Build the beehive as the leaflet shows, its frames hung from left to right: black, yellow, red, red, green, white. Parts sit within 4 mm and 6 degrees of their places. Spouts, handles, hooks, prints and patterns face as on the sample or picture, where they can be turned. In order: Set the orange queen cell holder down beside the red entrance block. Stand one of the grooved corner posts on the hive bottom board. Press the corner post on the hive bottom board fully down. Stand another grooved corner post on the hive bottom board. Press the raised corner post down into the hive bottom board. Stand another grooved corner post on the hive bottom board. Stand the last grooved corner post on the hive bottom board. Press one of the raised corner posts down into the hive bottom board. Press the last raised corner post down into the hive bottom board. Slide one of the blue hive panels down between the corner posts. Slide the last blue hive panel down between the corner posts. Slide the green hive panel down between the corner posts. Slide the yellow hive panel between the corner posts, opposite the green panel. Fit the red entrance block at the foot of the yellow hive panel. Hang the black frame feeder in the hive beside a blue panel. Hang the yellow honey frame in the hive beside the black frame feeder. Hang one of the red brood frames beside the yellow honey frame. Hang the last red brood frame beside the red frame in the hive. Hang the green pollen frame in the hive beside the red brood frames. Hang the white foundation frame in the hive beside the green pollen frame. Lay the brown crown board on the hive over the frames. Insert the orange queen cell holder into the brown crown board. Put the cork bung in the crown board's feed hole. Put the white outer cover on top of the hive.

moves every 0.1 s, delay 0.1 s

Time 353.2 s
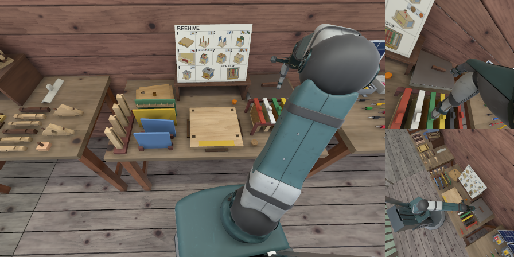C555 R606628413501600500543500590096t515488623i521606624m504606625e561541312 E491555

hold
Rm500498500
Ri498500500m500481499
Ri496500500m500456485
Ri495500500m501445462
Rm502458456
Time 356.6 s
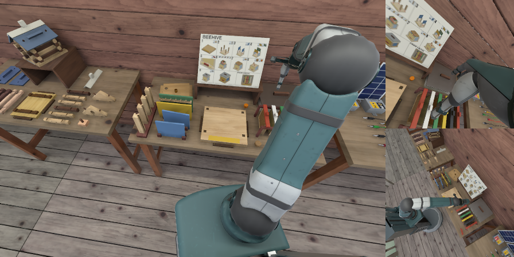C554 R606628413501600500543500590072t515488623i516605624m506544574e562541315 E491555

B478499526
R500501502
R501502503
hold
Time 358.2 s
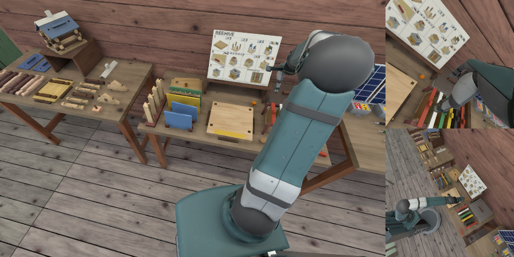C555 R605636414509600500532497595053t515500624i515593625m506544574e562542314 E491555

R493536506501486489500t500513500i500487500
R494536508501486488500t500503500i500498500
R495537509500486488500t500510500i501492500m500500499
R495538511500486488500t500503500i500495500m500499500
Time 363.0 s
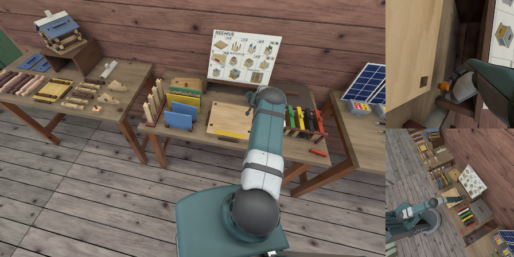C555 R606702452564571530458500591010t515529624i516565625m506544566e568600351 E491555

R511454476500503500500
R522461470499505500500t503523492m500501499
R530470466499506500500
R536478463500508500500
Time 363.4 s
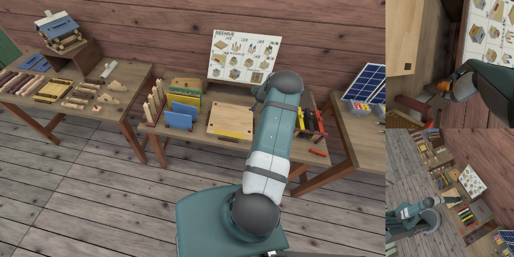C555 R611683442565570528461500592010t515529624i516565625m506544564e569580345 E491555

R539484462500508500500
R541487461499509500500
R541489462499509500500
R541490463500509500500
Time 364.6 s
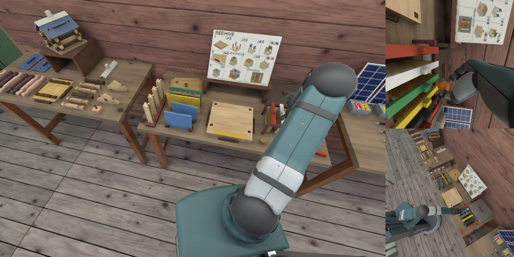C555 R643671410570571510485500599011t516529624i516565625m506545563e581564328 E491555

B490500500
B475500499
B461500495
B455501489
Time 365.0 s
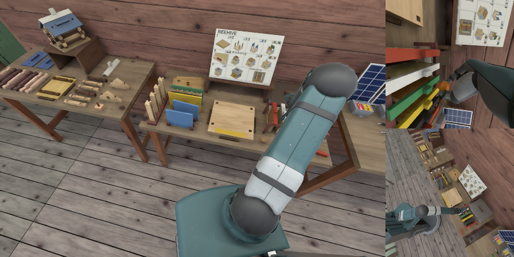C555 R644671409570571510485501599011t516529624i516565625m506545563e581564327 E491555

B461501490
B476501491
hold
hold
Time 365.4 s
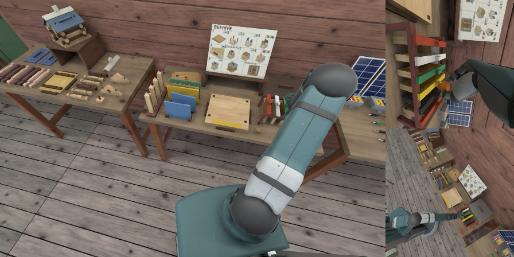C554 R643670410570571511485500599011t516529624i516565625m506545563e581564330 E491555

hold
hold
hold
hold
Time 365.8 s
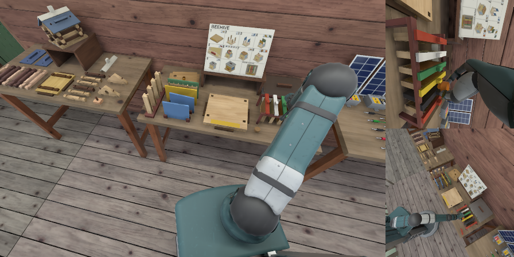C555 R643671410570571510485500599011t516529624i516565625m506545563e581564329 E491555

Rt504523492
hold
hold
hold
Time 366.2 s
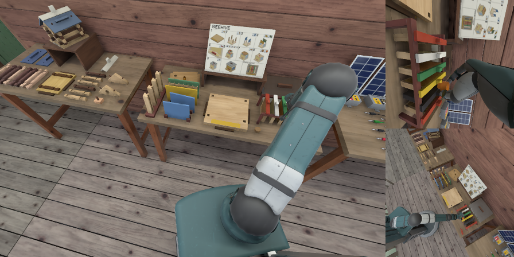C555 R643671410570571510485500599011t517529624i516565625m506545563e581564329 E491555

R503505493500501500500 B500500500
R507510485501503500500
R511517476502505501500
R514522469503507501500
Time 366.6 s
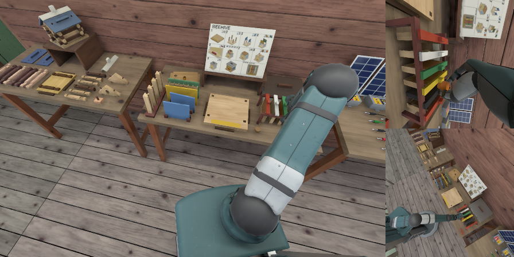C555 R645673407570571509487500599011t517529624i516565625m506545563e582565328 E491555

R516525465503508501500
R517528463502508500500
R516531466502507500500
R513535471502506500500
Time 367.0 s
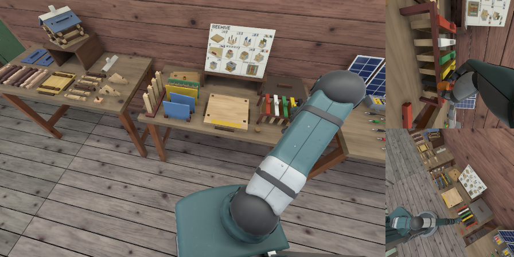C555 R651683393570571505497496600011t517529624i516565625m506545563e588568327 E491555

R509540481501504500500
R505541490501502500500
R502533497
R500521499500500500500
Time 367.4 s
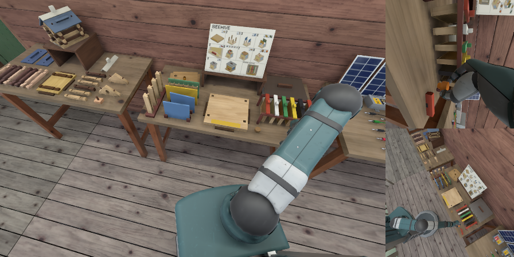C555 R655699385570572502504494600011t517529624i516565625m506545563e595580328 E491555

R500510500
hold
hold
R499500500t501523492
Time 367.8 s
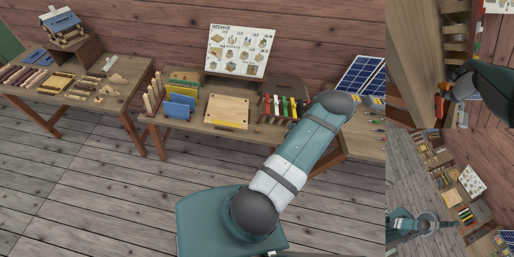C555 R655705384570572502504494600011t517529624i516565625m506545563e597585330 E491555

hold
hold
hold
R500503500
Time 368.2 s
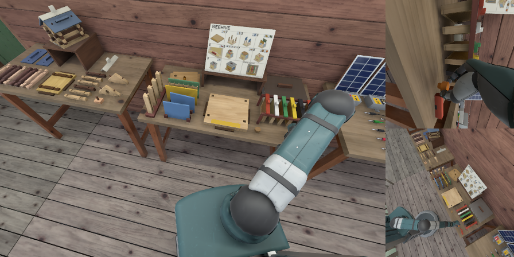C555 R655705384570572502504494600011t516529624i516565625m506545563e597585330 E491555

R500506500499499500500
R501508500498499499500
R501508500498499499500
R500508500498499500500
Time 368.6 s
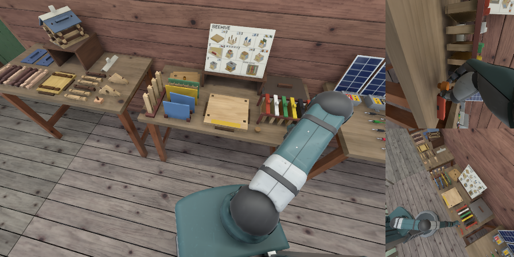C555 R655707384570571501503496600011t516529624i516565625m506545563e597586330 E491555

R500507500
R500504500
hold
R500501500
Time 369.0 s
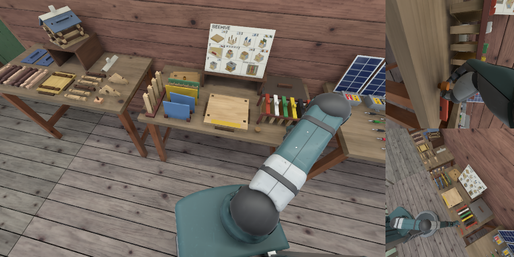C555 R655709384570571501502497600011t516529624i516565625m506545563e598589331 E491555

hold
Rt502517495i502482494
Rt501506499i501494499
Rt500499500i500501500
Rt500497500i500503500
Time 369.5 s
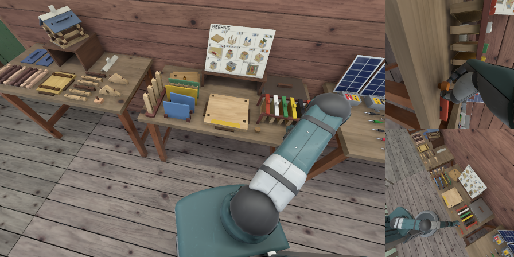C555 R655709385570571501502497600011t516529624i516566625m506545563e598589331 E491555

Rt500495500i500505500
Rt500488500i500511500m500499505
Rt500490500i500508500m500500506
Rt499494500i499504500m500500506
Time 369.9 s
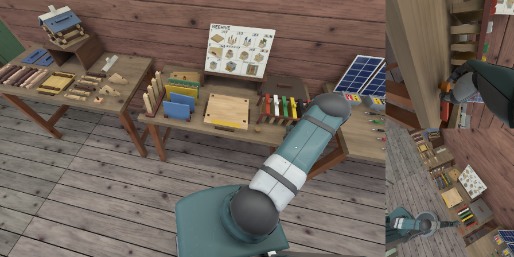C555 R655710384570571501502497600020t516523625i516572626m506544564e598589331 E491555

Rm500500506
Rm500499505
hold
Rm500500502
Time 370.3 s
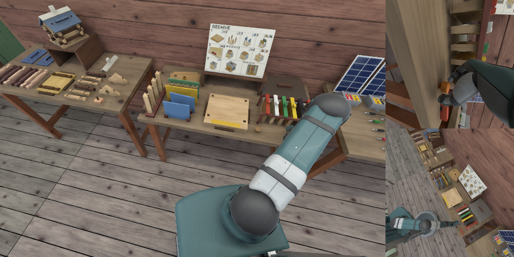C555 R655710384570571501502497600028t515517625i515576626m506543573e598589331 E491555

R500498500
R500490500
R500481500
R500473500
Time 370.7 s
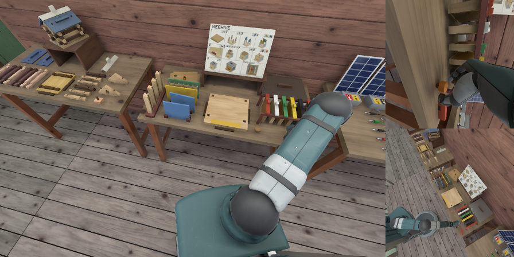C555 R655707384570571501502497600028t515517625i515576626m506543574e597587330 E491555

R500468500
R500459500
R500454500
R500460500
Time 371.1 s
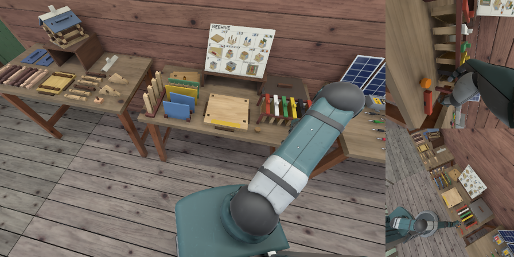C555 R655692385570571501502497600028t515517625i515576626m506543574e594576327 E491555

R501472500
R501486500
hold
hold
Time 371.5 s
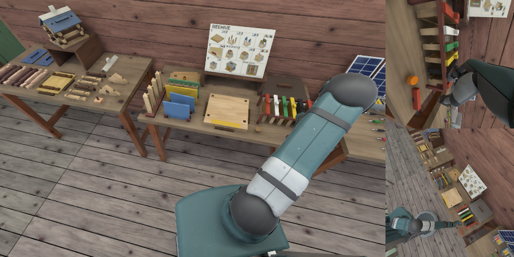C555 R655682385570571501502497600028t515517625i515576626m506543574e590567323 E491555

hold
Ri500502500m500500501
Rt500493501i501509501m499501511
Rt500483501i503519501m498512532
Rt501476500i505525499m498541547
Rt501478497i505517498m499554538
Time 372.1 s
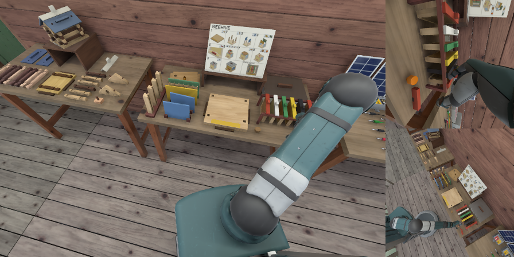C555 R655682385570571501502497600048t515506626i517591627m505548597e590566323 E491555

Ri503511497m500545517
Rm500525502
Rm500513500
Rm500508500
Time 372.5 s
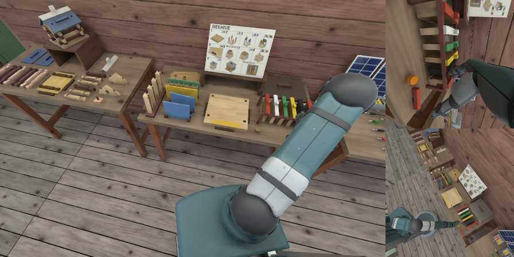C555 R655682385570571501502497600096t516489623i521602625m504600625e590566323 E491555

hold
hold
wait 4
R489498500501501505500t499517502i500491500m500489500
R477496501501503510500t499518502i500490500m500488500
